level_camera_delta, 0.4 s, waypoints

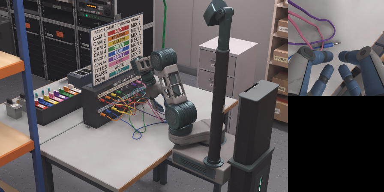R 109 1063 2101, 43 90 5, 72 -31 -62, 22, tips 0 -21 157, 20 0 157, 0 20 157, -20 0 157. Base. Camera 2016, 0 43 90, 100 0 0

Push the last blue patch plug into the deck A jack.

R516570502502505479501t500500500i500500500m500500500r500500500 B500500500
